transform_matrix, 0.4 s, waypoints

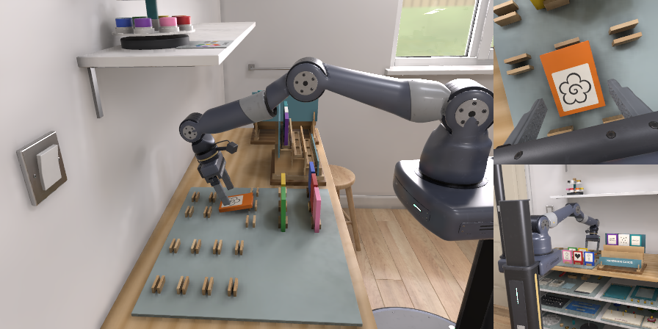R 620 -174 55, -37 4 -93, 11 99 0, 88. Base. Camera 595 812 581, -3 -91 -40, -100 5 -2
matrix: -0.921 0.109 -0.375 0.620 0.101 0.994 0.040 -0.174 0.377 -0.001 -0.926 0.055; gripper: 0.088
base: 0.000 0.000 0.000

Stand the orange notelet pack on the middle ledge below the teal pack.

matrix: -0.921 0.108 -0.374 0.610 0.101 0.994 0.040 -0.172 0.376 -0.001 -0.926 0.028
